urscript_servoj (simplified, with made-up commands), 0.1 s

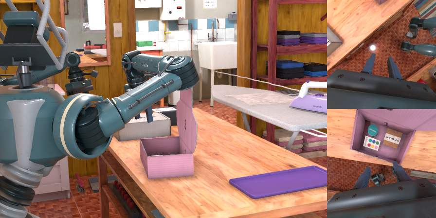R joints 118 32 -99 104 -75 90 -95, 446 -108 202, 17 -4 -98, -26 -97 0, 63. L joints 93 49 -73 89 103 -99 -45, 498 229 183, 1 -25 -97, -100 -4 0, 35. Torso joints 270. Base. Camera -879 -1135 577, 80 57 -20, 57 -82 -3
right: servoj([2.0646, 0.5529, -1.7198, 1.8069, -1.3122, 1.5710, -1.6584])
right: rq_move(109)
left: servoj([1.6310, 0.8535, -1.2792, 1.5479, 1.7923, -1.7281, -0.7784])
left: rq_move(175)
set_torso([0.270])
set_base([0.000, 0.000, 0.0000])

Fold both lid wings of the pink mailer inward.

right: servoj([2.0646, 0.5518, -1.7201, 1.8059, -1.3120, 1.5716, -1.6585])
set_base([0.010, 0.030, -0.0867])
